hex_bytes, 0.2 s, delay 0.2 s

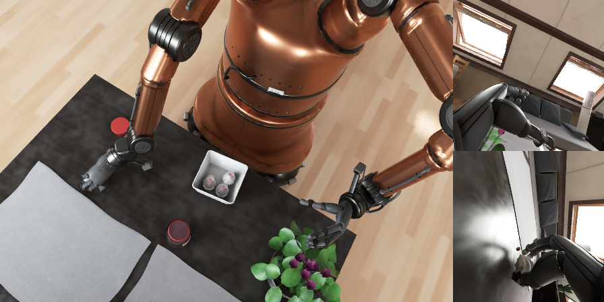R -259 1115 373, -56 82 12, -48 -20 -85, 32, tips 13 15 104, 20 60 105, 5 60 105, -8 34 51. L 283 832 205, -100 4 0, 2 40 92, 81, tips 13 10 103, 18 -89 104, 3 -89 105, -11 -90 102. Camera 1597, 11 91 39, 99 -12 0

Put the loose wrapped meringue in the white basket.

77E8206ED800800800C70800800800800800800800800800800800800800800800800800800000800800800800800800800800800800800800
